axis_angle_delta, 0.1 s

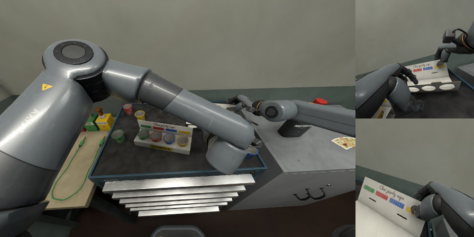R 617 -266 73, 33 41 -85, 94 -3 35, 0, tips 18 50 121, 25 66 124, 6 59 124, -13 56 120. L 457 -156 84, 42 -30 -85, -89 -28 -34, 26, tips 17 -17 123, 26 -75 125, 6 -43 74, -13 -40 66. Camera 132 0 464, 73 0 -69, 0 -100 0

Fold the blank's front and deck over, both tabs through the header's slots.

right position: 0.0 0.0 -0.4; rotation: -0.38 0.90 0.23 0.3; thumb: -0.2 0.5 -0.2; index: -0.1 -0.8 -0.2; middle: 0.0 -0.7 -0.3; ring: 0.0 0.1 0.0
left position: 0.1 0.0 -0.1; rotation: -0.61 -0.51 0.60 0.3; gripper: 2.6; thumb: 0.0 0.0 0.0; index: 0.0 0.1 0.0; middle: 0.0 0.0 0.0; ring: 0.0 0.0 0.0
